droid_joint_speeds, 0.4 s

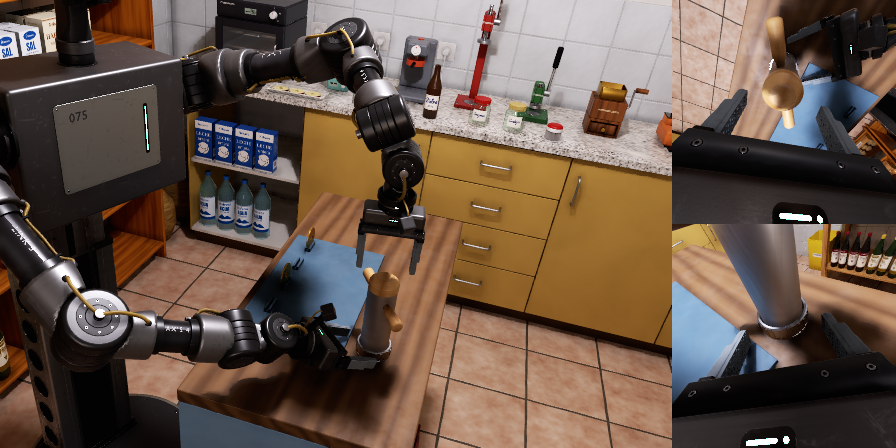R joints 58 2 -91 65 -8 -6 -118, 607 190 28, 38 83 -41, 91 -42 0, 92. L joints 114 18 -126 76 -68 29 -94, 623 231 217, 0 0 -100, -87 -50 0, 90. Torso joints 803. Camera 1050 -615 825, -47 73 -49, 80 59 9

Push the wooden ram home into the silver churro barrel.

[0.05, 0.43, 0.03, 0.69, -0.06, -0.25, 0.07, 0.16, 0.22, 0.23, 0.13, 0.47, -0.13, -0.03, 0.17, 0.18, 0.000]
